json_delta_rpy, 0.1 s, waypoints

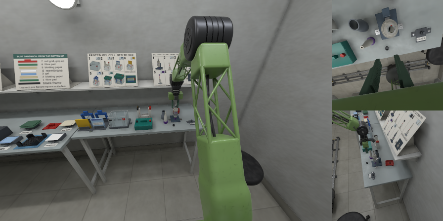R 842 22 978, 0 0 -100, 3 -100 0, 33. Base. Camera 29 185 1447, 85 -9 -52, -11 -99 0

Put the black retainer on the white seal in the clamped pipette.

{"arm": {"position": {"x": -20.0, "y": 7.3, "z": -72.3}, "rotation": {"roll": 0.5, "pitch": 0.3, "yaw": -1.4}}, "base": {"forward": -0.3, "left": 0.1, "turn_left": 0.1}}
